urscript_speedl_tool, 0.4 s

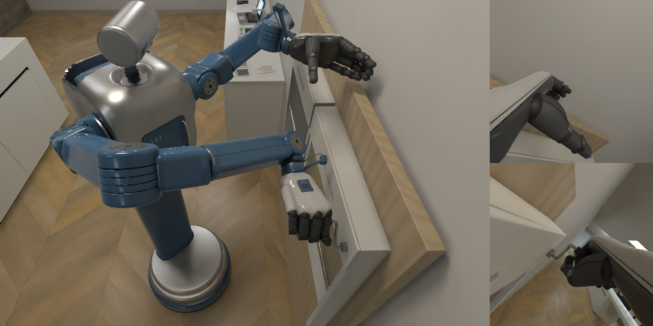R 181 709 343, 3 82 -57, 24 -56 -79, 0, tips 49 92 145, 29 59 90, 8 56 90, -14 54 83, -31 53 77. L 265 412 708, 24 15 -96, -97 9 -23, 136, tips 21 15 175, 30 -148 177, 6 -149 178, -18 -150 173, -40 -147 146. Camera 2265, 0 74 67, 100 0 0

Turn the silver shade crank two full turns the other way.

speedl(in_tool([-0.038, 0.133, 0.105, 0.00, 0.00, 0.00]), a=5) # right
rq_move(255) # right
set_thumb([0.000, 0.000, 0.000]) # right
set_index([0.000, 0.000, 0.000]) # right
set_middle([-0.002, 0.002, 0.001]) # right
set_ring([0.000, 0.000, 0.000]) # right
set_little([0.000, 0.000, 0.000]) # right
speedl(in_tool([0.000, 0.001, 0.005, 0.00, 0.00, 0.00]), a=5) # left
rq_move(0) # left
set_thumb([0.000, 0.000, 0.000]) # left
set_index([0.000, 0.000, 0.000]) # left
set_middle([0.000, 0.000, 0.000]) # left
set_ring([0.000, 0.000, 0.000]) # left
set_little([0.000, 0.000, 0.000]) # left
